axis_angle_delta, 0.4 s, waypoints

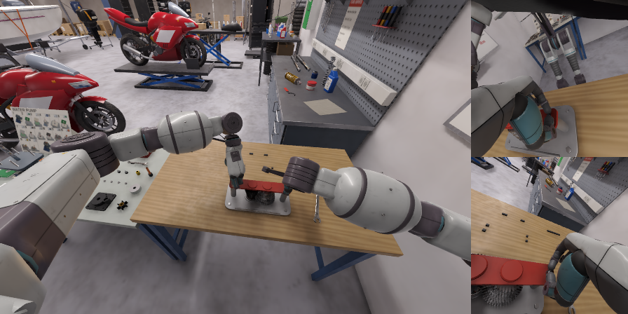R 567 -164 112, 0 -1 -100, 91 -42 1, 0, tips 24 43 133, 28 70 136, 9 56 79. L 565 68 113, 1 0 -100, 90 43 1, 0, tips 25 -42 134, 28 -70 136, 9 -56 79. Base. Camera 156 10 670, 71 9 -70, 12 -99 0

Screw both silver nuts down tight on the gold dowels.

right position: 0.1 0.0 -0.1; rotation: -0.99 0.13 -0.09 0.1; gripper: 0.2; thumb: 0.0 -0.2 0.0; index: 0.0 0.1 0.0; middle: 0.0 -0.1 0.1
left position: 0.1 0.0 0.0; rotation: 0.84 0.39 0.39 0.1; gripper: 0.3; thumb: 0.0 0.1 0.0; index: -0.1 -0.2 0.0; middle: 0.0 0.0 0.0
base: 0.0 0.0 0.0
